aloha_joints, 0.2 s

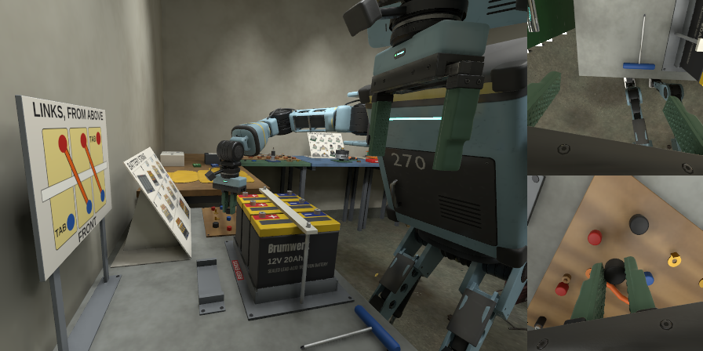R joints 116 68 -110 97 86 -69 -6, 481 -433 64, 0 0 -100, 59 -80 0, 21. L joints 139 40 -93 105 109 -96 46, 470 176 334, -1 0 -100, -34 -94 0, 110. Torso joints 394. Base. Camera 751 364 352, -44 -88 -19, -90 44 5
[2.430, 0.697, -1.619, 1.837, 1.906, -1.683, 0.801, 1.00, 2.021, 1.182, -1.911, 1.692, 1.507, -1.203, -0.112, 0.19, 0.394, 0.000, 0.000, 0.000]

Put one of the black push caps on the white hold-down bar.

[2.429, 0.697, -1.620, 1.837, 1.905, -1.682, 0.801, 1.00, 2.133, 1.185, -1.917, 1.774, 1.543, -1.299, -0.056, 0.00, 0.395, 0.000, 0.000, 0.000]
